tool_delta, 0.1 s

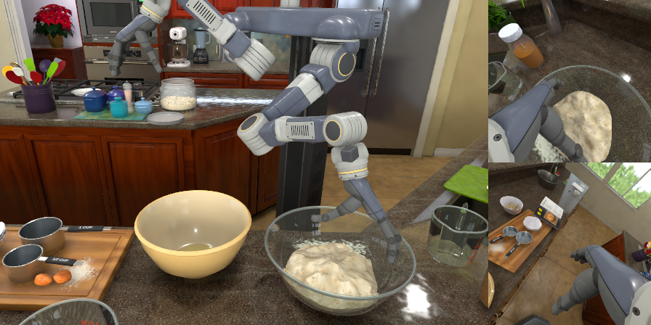R -279 150 931, 10 99 -10, -100 10 0, 96, tips 15 -12 123, 21 106 124, 4 106 125, -13 107 122, -28 104 102. L 225 435 587, -39 90 -19, -88 -31 37, 96, tips 15 36 106, 21 -130 107, 4 -130 108, -13 -131 104, -31 -125 83. Camera 1479, 1 40 92, 100 -2 0

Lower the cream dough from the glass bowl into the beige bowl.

R500500500500500500500 L489491532500500500500t500500501i500500500m500500500r500500500l500500501
